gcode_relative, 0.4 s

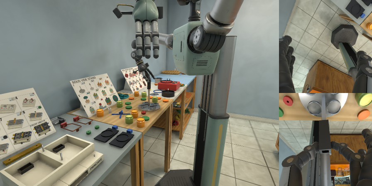R 287 -274 234, -43 20 -88, -40 -92 -1, 17, tips 0 -19 145, 23 78 145, 0 16 146, -23 78 145. L 367 423 461, 0 0 -100, 0 -100 0, 126, tips 0 76 145, 23 -74 147, 0 -74 147, -23 -74 147. Base. Camera 407 926 466, -3 -96 -27, -100 4 -2

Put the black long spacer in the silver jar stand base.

T1 G91 G1 X2.2 Y-0.2 Z-83.4 A-0.2 B-0.5 C0.0 S2.6
T2 G91 G1 X0.3 Y0.2 Z-0.1
